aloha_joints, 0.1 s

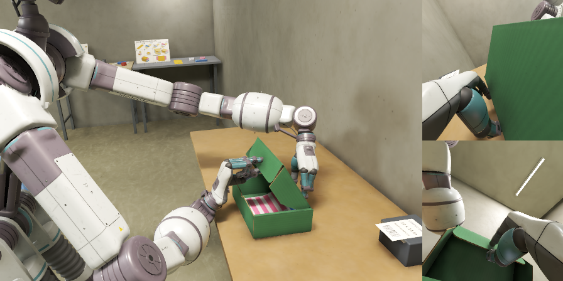R joints 50 26 -79 92 -99 -89 123, 670 -3 179, 99 1 15, -15 -16 98, 3, tips 22 44 154, 24 78 158, 8 56 78. L joints 82 14 -68 46 101 -76 -64, 808 -5 68, -20 0 -98, 0 100 -1, 41, tips 20 -18 153, 20 -103 155, 9 -54 90. Torso joints 520. Base. Camera 385 -996 666, 13 93 -36, 99 -16 -5
[1.436, 0.241, -1.189, 0.797, 1.762, -1.333, -1.125, 0.34, 0.020, -0.018, 0.153, 0.020, -0.103, 0.155, 0.009, -0.054, 0.090, 0.870, 0.456, -1.385, 1.607, -1.726, -1.555, 2.153, 0.02, 0.022, 0.044, 0.154, 0.024, 0.078, 0.158, 0.008, 0.056, 0.078, 0.520, 0.000, 0.000, 0.000]

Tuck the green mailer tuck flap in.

[1.437, 0.240, -1.190, 0.795, 1.764, -1.342, -1.137, 0.29, 0.021, -0.019, 0.153, 0.021, -0.097, 0.155, 0.009, -0.054, 0.086, 0.868, 0.461, -1.379, 1.615, -1.702, -1.544, 2.147, 0.00, 0.023, 0.053, 0.152, 0.025, 0.061, 0.154, 0.008, 0.056, 0.078, 0.520, 0.000, 0.000, 0.000]
